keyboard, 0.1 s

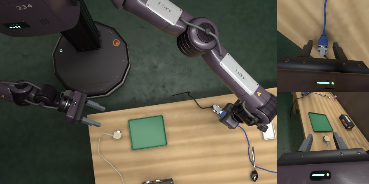R -154 916 6, 85 39 -34, -14 -46 -88, 58. L 354 982 15, 1 100 -1, -64 0 -77, 58. Camera 1025, -1 99 11, 100 1 0

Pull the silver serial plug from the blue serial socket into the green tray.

L> f8 x40
